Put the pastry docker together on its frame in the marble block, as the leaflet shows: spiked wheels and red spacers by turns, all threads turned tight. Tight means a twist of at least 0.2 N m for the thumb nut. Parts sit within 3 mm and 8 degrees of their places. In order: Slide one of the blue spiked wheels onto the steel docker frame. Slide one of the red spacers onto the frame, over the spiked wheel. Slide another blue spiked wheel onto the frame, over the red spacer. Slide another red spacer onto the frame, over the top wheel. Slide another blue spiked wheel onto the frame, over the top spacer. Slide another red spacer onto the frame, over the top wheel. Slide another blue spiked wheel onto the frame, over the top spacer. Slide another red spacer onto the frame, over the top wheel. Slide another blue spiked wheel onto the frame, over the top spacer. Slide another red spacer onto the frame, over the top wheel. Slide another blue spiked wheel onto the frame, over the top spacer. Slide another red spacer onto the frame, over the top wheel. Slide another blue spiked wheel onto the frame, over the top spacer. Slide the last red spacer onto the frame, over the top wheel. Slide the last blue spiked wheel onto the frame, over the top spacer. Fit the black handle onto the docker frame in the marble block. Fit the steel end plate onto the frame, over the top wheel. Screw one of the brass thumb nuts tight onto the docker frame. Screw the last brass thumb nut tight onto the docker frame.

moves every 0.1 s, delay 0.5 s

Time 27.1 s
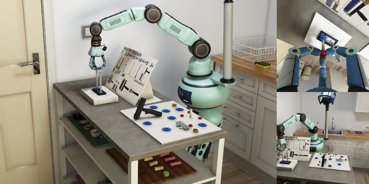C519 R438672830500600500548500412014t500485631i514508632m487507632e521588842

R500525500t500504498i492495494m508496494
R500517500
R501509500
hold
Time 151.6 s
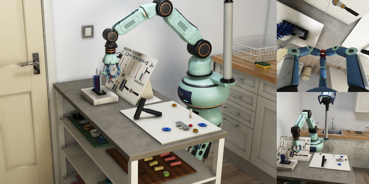C519 R460673800500600500537500407015t500484631i513508631m487508630e534577829

R480497528
R488505517
R494510508
R498508503
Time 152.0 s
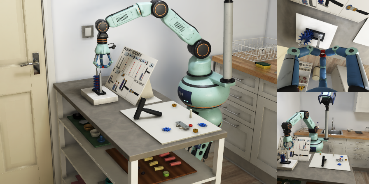C519 R447663817500600500523500403015t500484631i513508631m487508630e529580837

R499504501
hold
Ri494496496m505497497
hold
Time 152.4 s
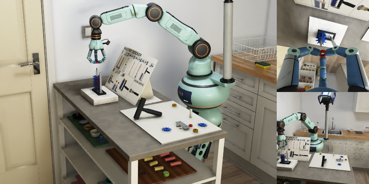C519 R438661829500600500519499402015t500484631i513508631m487508630e523586842

hold
hold
R501510500
R502520501
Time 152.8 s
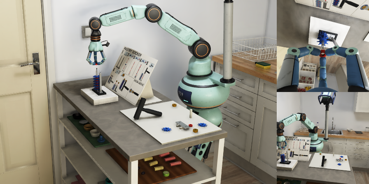C519 R437663830500600500519500402015t500484631i513508631m487508630e522587842

R502522501
R501519500
R500517500
R500516500
R500517500
R500517500
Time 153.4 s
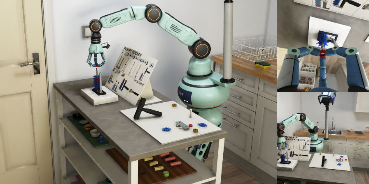C519 R438668830500600500519500402015t500484631i513508631m487508630e522587842

R500511500
hold
hold
hold
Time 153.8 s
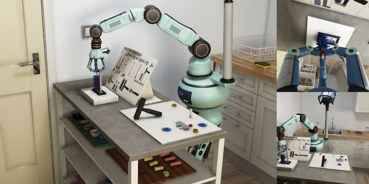C519 R438675830500600500519500402015t500484631i513508631m487508630e520589842

Rt500502499i497498498m503499499
Rt500500499i499500500m501500500
Rt500498500i502501500m498501500
Rt500496500i504502500m496502500
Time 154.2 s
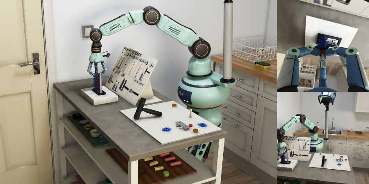C519 R438680830500600500519500402015t500484631i513508631m487508630e519590842

Rt500489501i510506500m490506500
Rt500485502i513507501m487507501
Rt500489502
Rm494503501
Ri502501501
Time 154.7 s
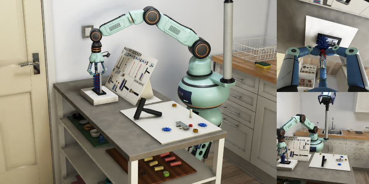C519 R438680830500600500519500402016t500483631i514508631m486508631e519590842

hold
R500494500
R500484500
R501475500
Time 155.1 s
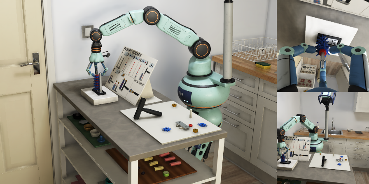C519 R438680830500600500519500402043t500470633i525514632m475514632e519590842

R502469499
R506468495
R511473491
R518481486
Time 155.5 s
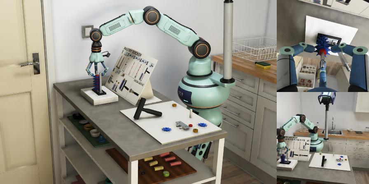C519 R438679830500600500519500402047t500468633i527516633m473515632e520590842

R524489482
R529497477500499500500
R534504473500498500500
R538508470500497499500
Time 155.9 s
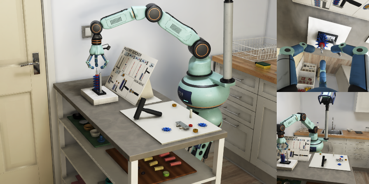C519 R439667829500600500519500402047t500468633i527515633m473515632e523585842

R541511468500497499500
R541512468500497500500
R541512468500496500500
R541512468500496499500
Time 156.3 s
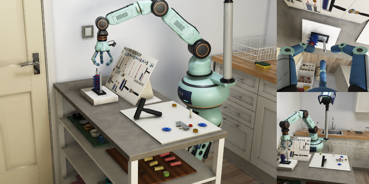C519 R449662821500600500519500402047t500468633i527515633m473515632e532576839

R542512467500497499500
R541512468499497499500
R540512468499496499500
R540512468500496500500
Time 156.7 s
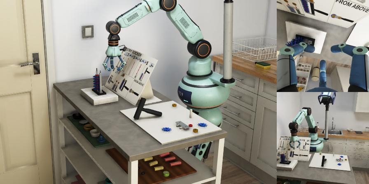C519 R467666808499600500524500403047t500468633i527515633m473515632e542568834

R542513468500496500500
R542512468499497499500
R541512468499497499500
R541513468500496500500
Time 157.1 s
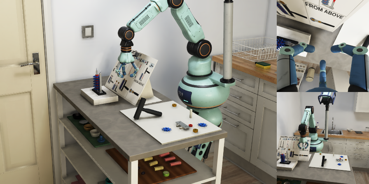C519 R486672794500600500529500404047t500468633i527515633m473515632e551564830

R541513468500496500500
R541512467499497499500
R541512468499497499500
R541512468499496499500
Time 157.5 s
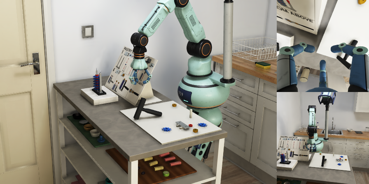C519 R504677780500600500534501406047t500468633i527515633m473515632e557562825

R541512468499496499500
R541512468500497500500
R541513468500497500500
R541513467499496499500
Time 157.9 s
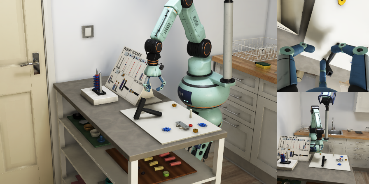C519 R523683766499600501539501408047t500468633i527515633m473515632e563563817

R540512468499496499500
R541513468499497499500
R541513468499497500500
R541513468500497500500
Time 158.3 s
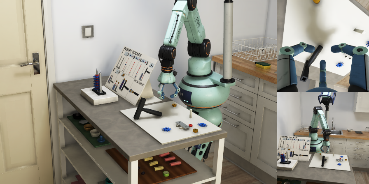C519 R541688752499600501544501410047t500468633i527515633m473515632e568566809

R541513468500497499500
R538516470499498499500
R534519473
R526519480
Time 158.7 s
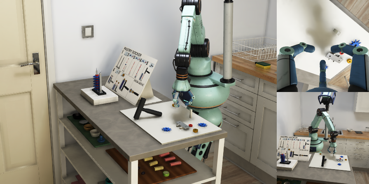C519 R560694738500600500549500413047t500468633i527515633m473515632e575571798

R515517489
R506512495
R501506498
hold
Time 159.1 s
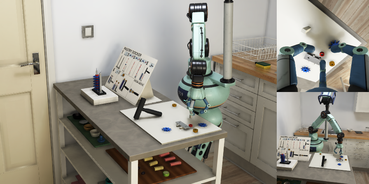C519 R578700724500600501552501415047t500468633i527515633m473515632e583579787

hold
hold
R500500500
hold
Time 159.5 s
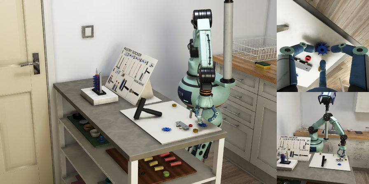C519 R586707718500600500552500415047t500468633i527515633m473515632e587585781

hold
R499506499
R498511497500499500500
R499513498
R500511500
R500506500
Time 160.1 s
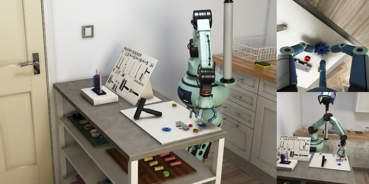C519 R586708718500600500552500415047t500468633i527515633m473515632e587586781

hold
hold
Rt500511500i491495500m509495501
Rt500502499i497498498m503499499
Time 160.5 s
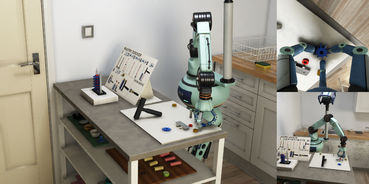C519 R586713717500600500553500415047t500468633i527515633m473515632e586588779

Rt500502499i496498498m504498498
hold
R498496501
R496487503
R490480508t500503499i495497499m504497499
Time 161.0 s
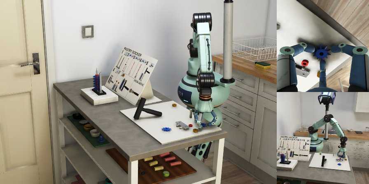C519 R586713717500600500553500415044t500470633i526515633m474515632e586589779

R482477515
R473478521500501500500t500505498i493496498m506497498
R464480526i493496497m507496497
R460483529501502500500t500506497i492496496
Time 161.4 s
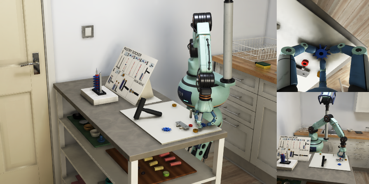C519 R585713717500600500553500415041t500471632i524514631m476514631e586589779

R459486531501503500500i491495495m508495496
R459487532501504500500
R458487532501504501500
R458487532500504501500
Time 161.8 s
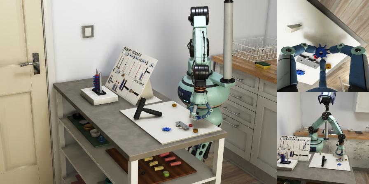C519 R577703723500600499552499415040t500471633i524514632m476514632e582580786

R459487531500503500500
R459487531501503500500
R458487531501504501500
R458487532501504501500
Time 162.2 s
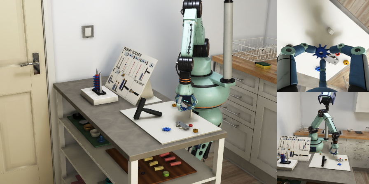C519 R559697737501600500549499413040t500471632i524514632m476514632e574573796

R458487532501503500500
R458487531501504500500
R458487531500504501500
R458487532500503501500
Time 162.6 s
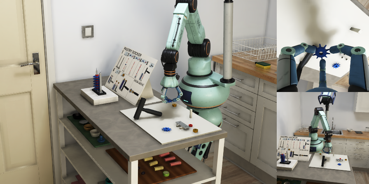C519 R541691750501600499544499410040t500471632i524514632m476514632e567567807

R459487532501503500500
R458487531501504500500
R458487531501504501500
R458487532501504501500
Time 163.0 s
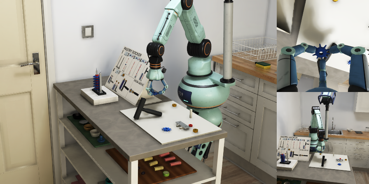C519 R522685764501600500539499408040t500471632i524514632m476513632e561565816

R458487532500504501500
R458488531500503501500
R458488531501503500500
R459488531501504500500
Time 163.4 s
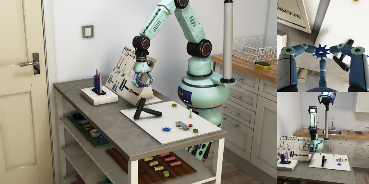C519 R503679778501600499534499406040t500471632i524514632m476513632e555564823

R458487532500504501500
R458487532500503501500
R458487532501503500500
R458488531501504500500
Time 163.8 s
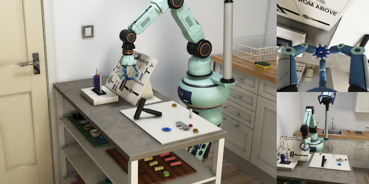C519 R484673792500600499529499404040t500471632i524514632m476513632e549566829

R458488531500503501500
R460488531500502501500
R461488529
R468491524
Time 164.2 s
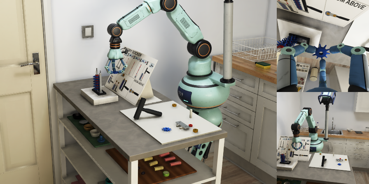C519 R465667805500600499524499403040t500471632i524514632m476513632e540570833

R479495515
R488496509
R495498504
hold
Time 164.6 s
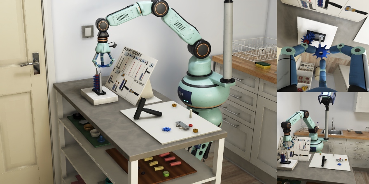C519 R447662819500600500519500402040t500471632i524514632m476513632e529579838

R499500500500501500500
hold
hold
hold
